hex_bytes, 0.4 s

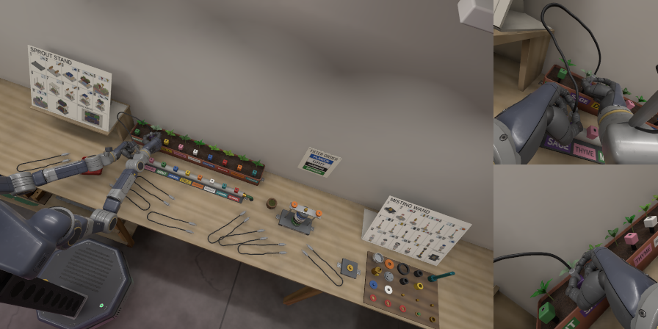R -323 1358 968, -31 34 89, 92 -13 37, 1, tips 22 35 105, 20 57 108, 7 45 63, -10 43 56, -22 42 51. L -370 1386 866, 88 46 11, 13 -1 -99, 0, tips 18 -37 105, 19 -53 107, 7 -44 64, -10 -41 57, -22 -41 52. Base. Camera 1471, 13 85 51, 99 -15 0

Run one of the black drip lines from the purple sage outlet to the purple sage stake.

800800800800800800FEA8008008008008008008008008008008008008008008007AF80D857800800800FFF81176979F81E88779E8008008008017EA7FA7FC7F37F5800800800
